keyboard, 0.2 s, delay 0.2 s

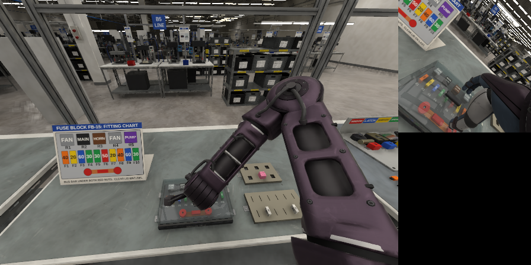R -18 448 258, -1 100 -1, -10 1 99, 60, tips 12 3 105, 20 76 105, 5 76 105, -8 34 55, -18 33 50. Base. Head -14 35. Camera 606, 0 58 81, 100 0 0

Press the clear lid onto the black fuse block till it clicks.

esc
